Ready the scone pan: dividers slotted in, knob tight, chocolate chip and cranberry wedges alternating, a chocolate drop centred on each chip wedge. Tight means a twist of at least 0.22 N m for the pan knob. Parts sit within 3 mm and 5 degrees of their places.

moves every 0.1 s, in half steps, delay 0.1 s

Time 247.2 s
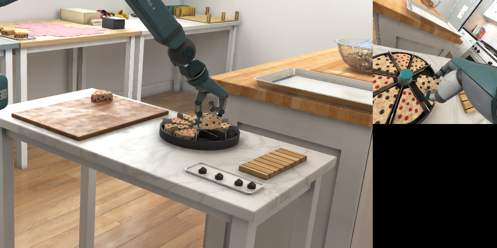C516 R525603631495598518597500526019t515521624i515567625m507543569e441495578

R500516500
R498534500
R498542500
R500536500
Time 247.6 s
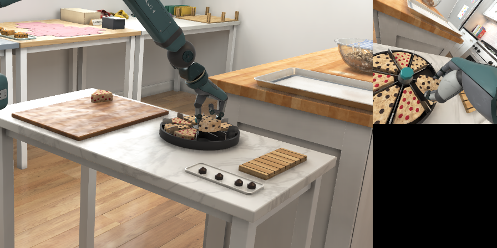C516 R524607631495598518597500526019t515521624i515567625m507543569e442497579

R498530502
R498522502
R498514502
hold
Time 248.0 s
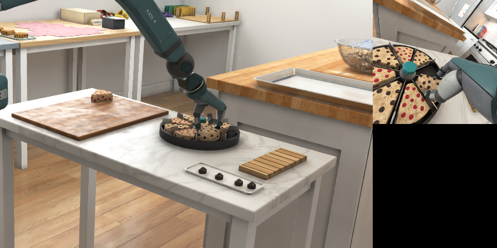C516 R524613632495598518597500526018t517522624i515567625m507543569e444501580

hold
hold
hold
Rt498500500i500501500m500500502
Rt498497500i500506500m500499503
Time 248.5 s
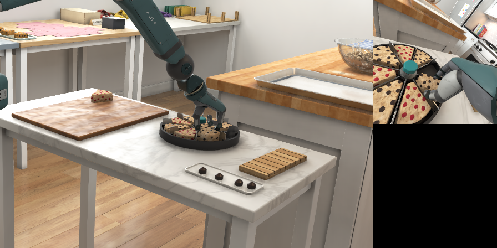C516 R524614632495598518597500526018t517522624i515567625m507543569e444502580

Rt498496500i500508500m500499504
Rt497496500i500507500
Rt497495500i500505500m500501503
hold
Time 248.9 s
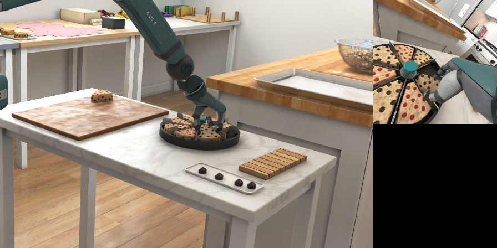C516 R524614632495598518597500526023t517521624i515575625m506542572e444502580

Rt496495500i500502500
hold
Rt495494501
Ri499499500
Rt495494500
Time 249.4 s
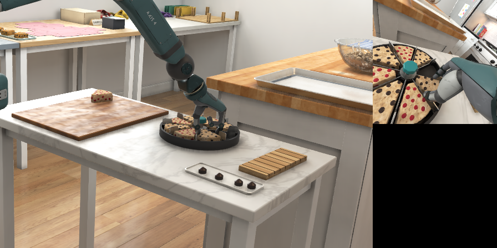C516 R524614632495598518597500526027t517519625i515578626m507544574e444502580

R498496500t494494500
R498488500
R498472500i500499499
R496452502t495496499
R496450504t496498499
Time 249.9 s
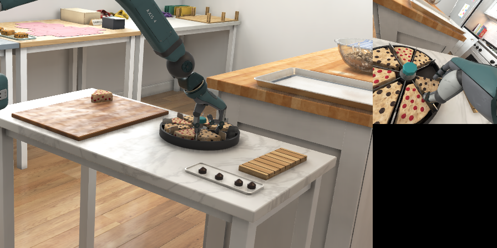C516 R524611632495598518597500526030t515515625i515577625m507544574e443500580

R498468504500500500500t501502500i500500501
Rt503504500
hold
Rt502503500
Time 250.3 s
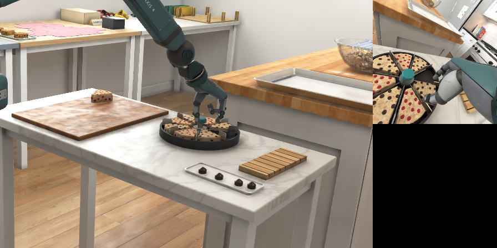C516 R524604632495598518597500526030t513515624i515576626m507544574e441496579

hold
Rt501501500
R500502502
hold
hold
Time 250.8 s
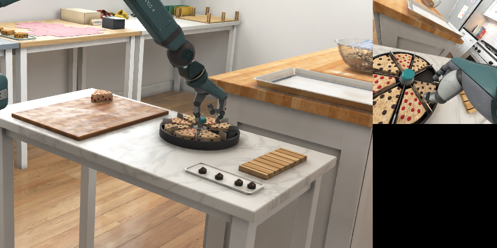C516 R524605633495598518597500526027t515518624i515576626m507544574e441496579

hold
R498508500502504500500t500510500i500488500
R496514500504506500500t500512500i500487500
R496518500504504500500t500511500i501486500
R496516502t500503500i500495499
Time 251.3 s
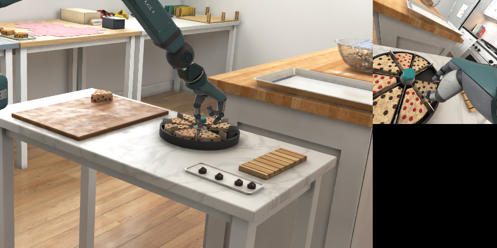C516 R524606633495598520597500524016t515525624i515568626m507544574e442497579

R496518502t501502499i501494498m500500499
R496518500t500503500i500499500m499500500
R498526500
R498530500
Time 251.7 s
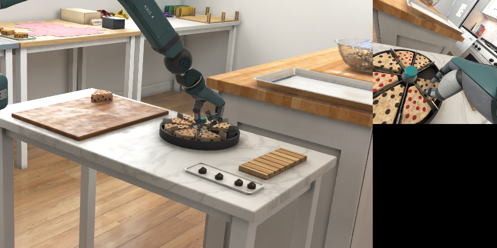C516 R523610633495598521597500523007t515530624i516560625m506544574e442499580

R500522496t500503499i500496499m500500499
R503508490t500501500i500499500m501500500
R503502486498500500500
R503502486i500502500m500500501
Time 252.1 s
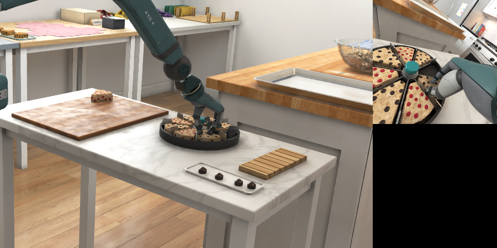C516 R523614632495598521597500523003t515533624i516559625m506544573e444501580

R503498490
R502494496
R500488498
R500482500t498500500i499502500
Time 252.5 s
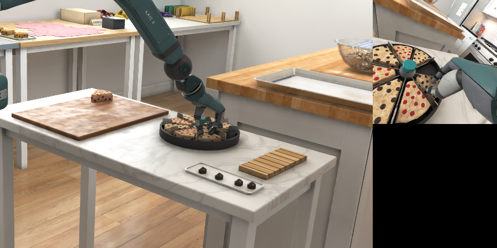C516 R523613630495598520597500523004t516533624i516560625m506544574e444501579

R500468502
R500456506t499500500i499500500
R498468506
R500486504t501500500
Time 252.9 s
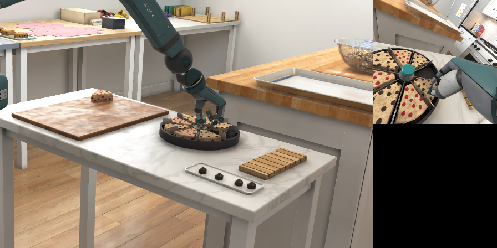C516 R523607631495598520597500523005t514533624i515561625m506544575e442497579

hold
hold
R504516506494492498500
R507532513490486497500
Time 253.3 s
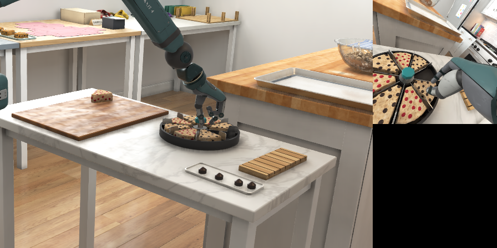C516 R523606631495598520597500524005t515533624i515561625m506544575e441496579

R505542510492488497500
R502538504
R502522496
R505508492498500500500
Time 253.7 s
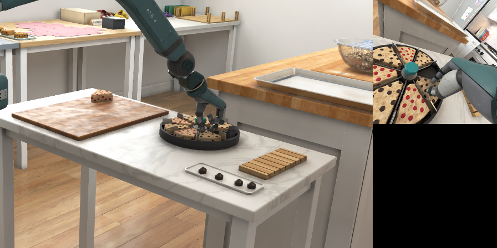C516 R524613633495599515595500530005t515533624i515561625m506544575e444502581

R507502490
R507502490
R504498494t499500500
R502494498
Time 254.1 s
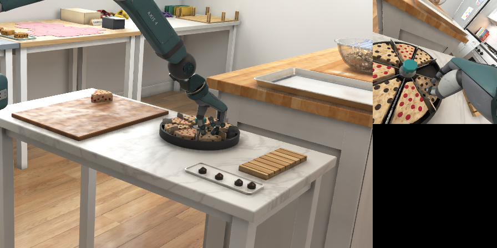C516 R525614631496599514595500530004t516533624i516561625m506544575e445503580

R500488498t498500500i500501501
R500480500
R498466502
R496458506i500499499
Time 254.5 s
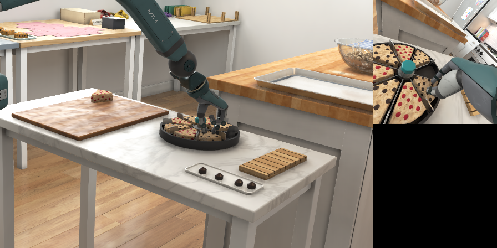C516 R526611631495599514595500530005t515533624i515562626m506544574e444501580

R498468504t501500500i500499499
hold
hold
hold
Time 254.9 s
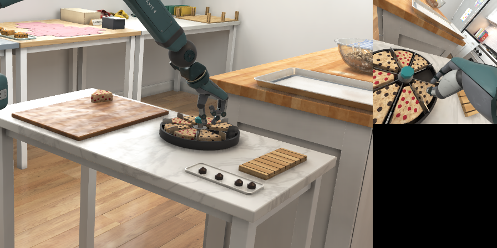C516 R525606631495599514595500530004t515533624i516560625m506544574e442497579

R472490528500494500500t500494500i499507500
R442480556500486502500t500482500i500519500
R420480576498482502500t500471500i499530500
R414488582498480504500t500469500i499531500
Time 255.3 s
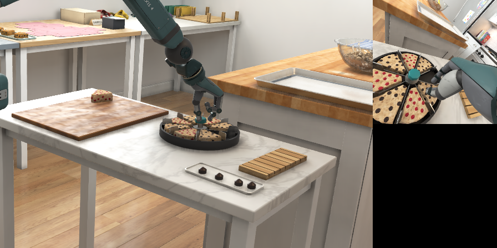C516 R518603639494599514593501536020t515523625i515571625m506544575e438494583

R411494585498480504500i500521500
R409496589498478504500
R407496591498478502500
R407496591498478502500
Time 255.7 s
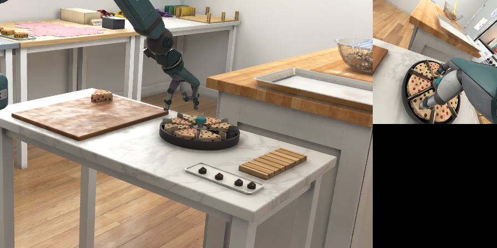C516 R502602654491599511588503548058t515497625i515598626m506544575e432492588

R407494589498478504500
R407494591496478504500
R405494591496478502500
R405496589498478502500
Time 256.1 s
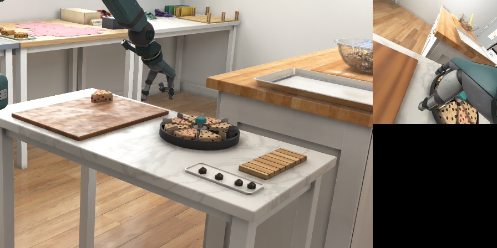C516 R483601671488599507579506561060t515496625i515598626m506544574e424492596

R407496589498478502500
R407494589498478502500
R407496589498480502500
R405496589498480502500
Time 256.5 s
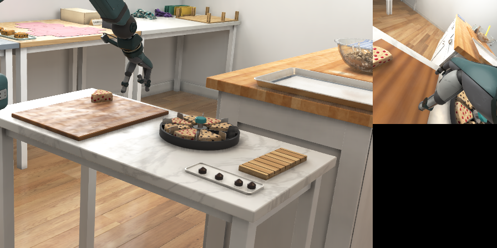C516 R462600692485599502567508574060t515496625i515598626m506544574e414496606

R405494589496480502500
R407496587496480502500
R416504580498482502500
R424514570498484500500
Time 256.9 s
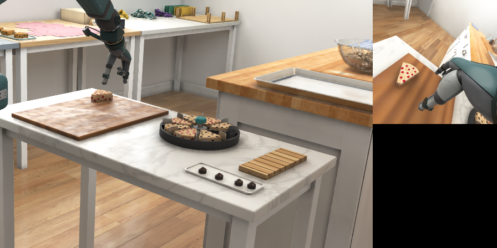C516 R446599707484599498557511581060t515496625i515598626m506544574e409501613

R444530552500490500500
R463540533500494500500
R481532517
hold
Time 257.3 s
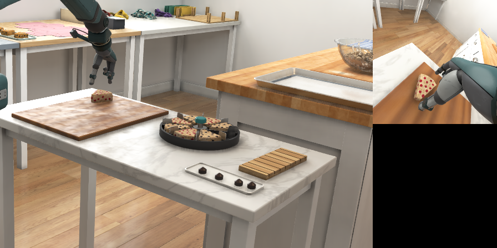C516 R434604718484599495550512586060t515496625i515598626m506544574e404512619

hold
R500498500500500500500
R500500500
hold
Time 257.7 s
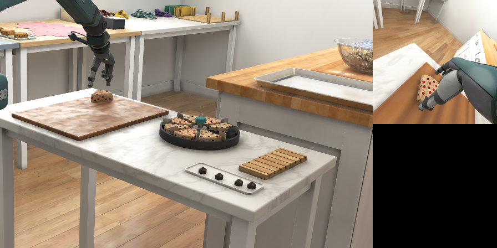C516 R433606719484599495549512586060t515496625i515598626m506544574e404513620

hold
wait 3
R502498498
hold
hold
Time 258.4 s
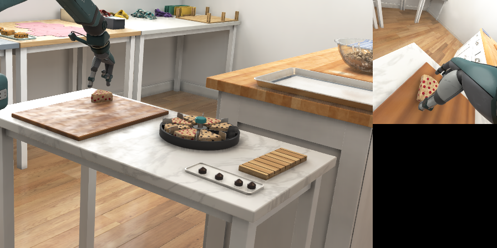C516 R433606719484599495549512586060t515496625i515598626m506544574e404513619

hold
R500522500
R502542498
R502552498
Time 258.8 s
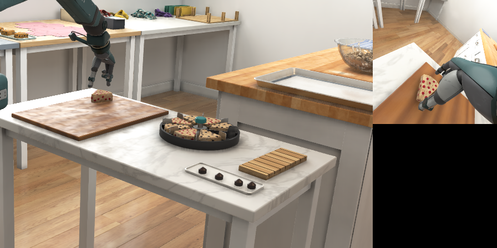C516 R433607719484599495549512586060t515496625i515598626m506544574e404514620

R502542500
R500526500
hold
hold
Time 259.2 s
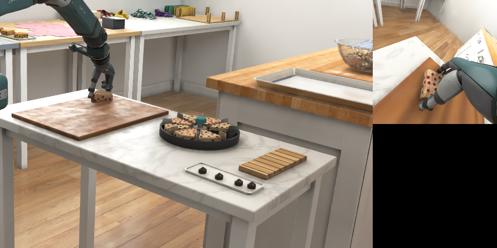C516 R434616719484599495549512586060t515496625i515598626m506544574e404520621

hold
Rt500511500i500489500
hold
Rt500510500i500490500
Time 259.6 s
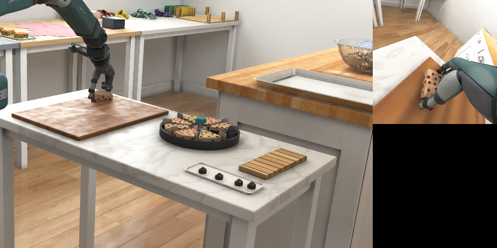C516 R434616719484599495549512586052t515501625i515592626m506544574e404520621

Rt500510500i500490500
Rt500501500i500498500m500500499
Rt500502500i500497500m500500497
R502500498504508504500t500502500i500497500
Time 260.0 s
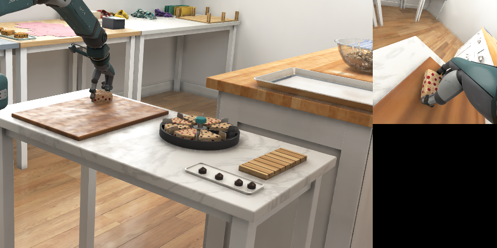C516 R434616719484599495549512586043t515507625i515586626m506544574e404520621

R502500498507524511500m500500497
R504500496513534517500m500500497
R504500494515538519500m500500497
R504500494519540519500
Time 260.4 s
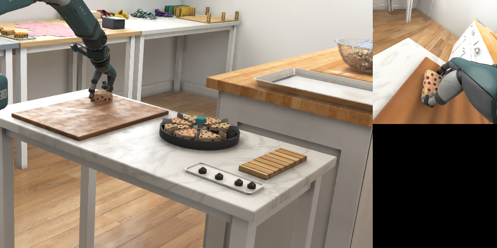C516 R434616719476597505563512577042t515508625i515585626m506544570e405518620

R502500494521540520500
R503502492524540522500
R503502492528540522500
R501504490534542523500
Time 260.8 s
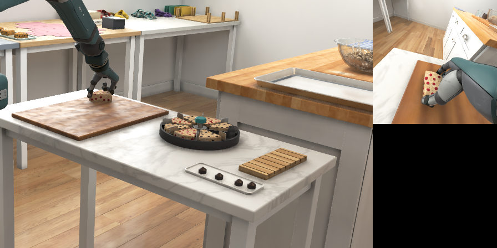C516 R434616718467590528581512558042t515508625i515585626m506544569e405513619

R499506490542542525500
R499504492539534521500
hold
R500502498506504502500
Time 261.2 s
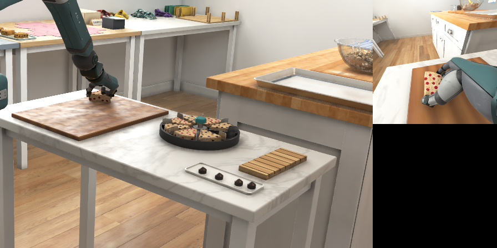C516 R434616718465573558591513539041t515508625i515585626m506544569e405511618

R500502500
hold
R500500500500500500500
hold
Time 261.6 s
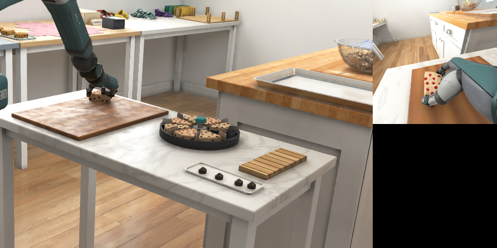C516 R434616718465573559591512539041t515508625i515585626m506544569e405511618

R500500500t500499500i500501500m500500501
Rt500494500i500507500m500500504
Rt500490500i500510500m500500505
Rt500491500i500509500m500500505
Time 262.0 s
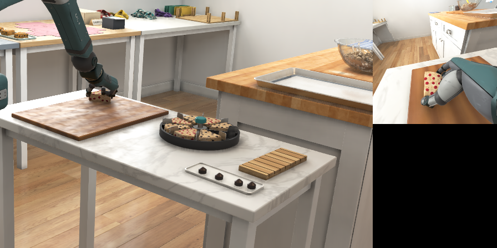C516 R434616718465573559591512539047t515504625i515590626m506543571e405511618

hold
Rm500500502
hold
Ri500499500
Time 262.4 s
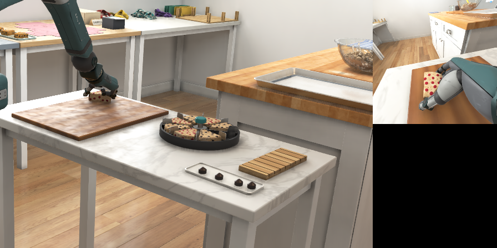C516 R434616718465573559591512539058t515497625i515597626m506543575e405511618

R500498500
R500494500
R500482500
R500472502498496496500
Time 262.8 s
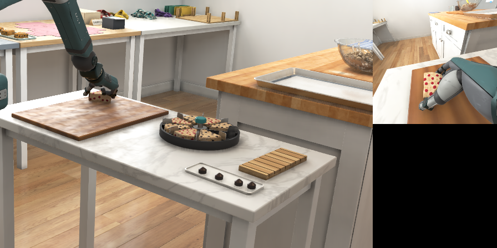C516 R434615718465573559591512539058t515497625i515596626m506543575e405510618

R500472504492478477500
R498482506485458455500m500500499
R497488508480448444500
R495488508480446442500
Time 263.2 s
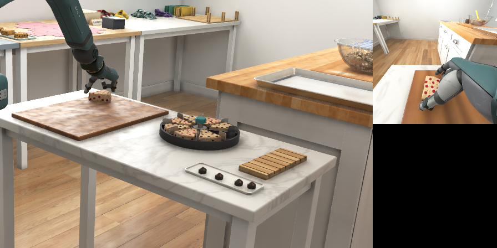C516 R434611718474586544580494559058t515497625i515596626m506543575e405507617

R495488508480444440500
R494492506480444440500
R494494506480444440500
R494494504480444440500
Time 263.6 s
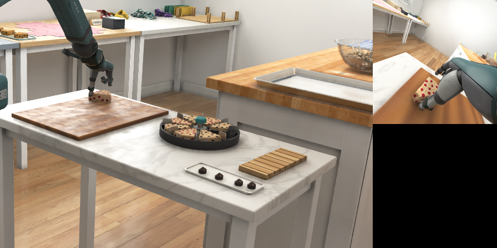C516 R434609718495596527550479584058t515497625i515596626m506543574e404506617

R492494503480444440500
R492496501482446440500
R492498501482446440500
R494498500482446440500
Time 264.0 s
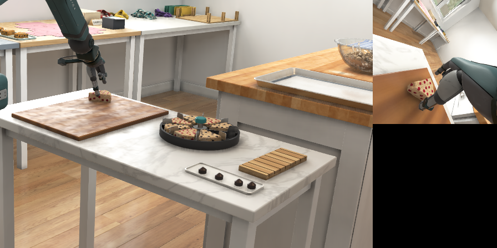C516 R434608719528594519504479598058t515497625i515596626m506543574e401506617

R494498500482446440500
R494500500484450443500
R496500500489466463500
hold
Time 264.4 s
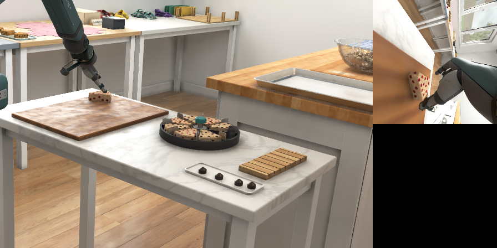C516 R434608719557578524462499592058t515497625i515596626m506543574e399505618

hold
hold
R500514498505496492500
R500530496507490485500
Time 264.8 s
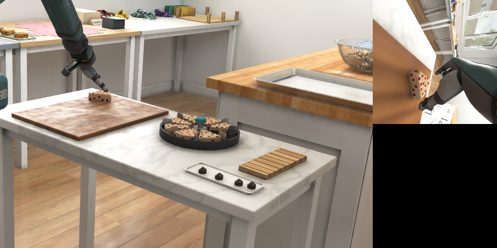C516 R434607719558578525461500592058t515497625i515596626m506543574e399505618

R500542496505492486500
R500540498502496494500
R500526498
R500510500
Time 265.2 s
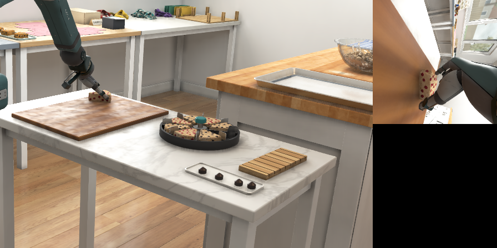C516 R434615718562572530456500590058t515497625i515596626m506543574e399510620

hold
hold
Rt500511500i500490500
Ri500489500
Rt500510500i500490500
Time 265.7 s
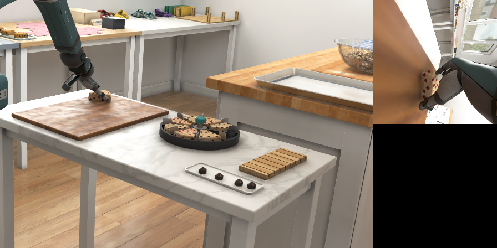C516 R434616719562572530456500590055t515498625i515594626m506543574e399511620

Rt500509500i500491500
Rt500509500i500490500
Rt500509500i500490500
Rt500509500i500488500
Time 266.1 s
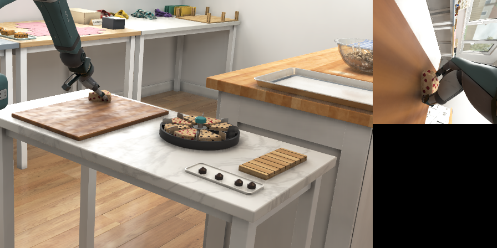C516 R434616719562572530456500590035t515512625i515580626m506543574e399511620

Rt500509500i500494500
Rt500509499i500493499
Rt501503499i501492499m500500499
R502498500497506508500t501503499i501490499m500500497
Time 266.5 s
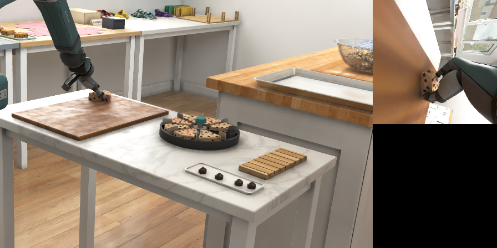C516 R434616719562572530456500590025t515519625i515574626m506543574e399511620

R502496502490514521500i501491499
R504494504488522529500m500500497
R504496504488524531500t500504500i500494499m500500497
R504498502490526529500i500494499
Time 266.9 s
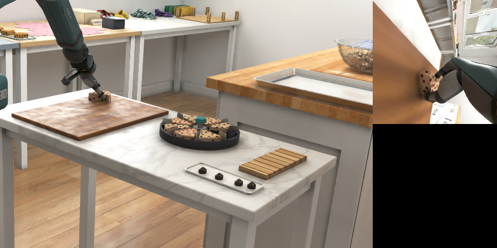C516 R434615719555581521464500593023t515518624i515569626m506543571e400511620

R504498502492526527500
R502492502494520522500t500505499i500494499
R500484502t501505499i501494499
R504466496500504502500
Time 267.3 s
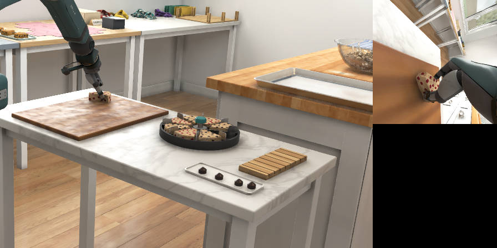C516 R435615719541591508480500598021t515519625i515567626m506543569e401512620

R513444489
R530438476500506500500t500505499
R551450462500510500500
R572468447500514500500
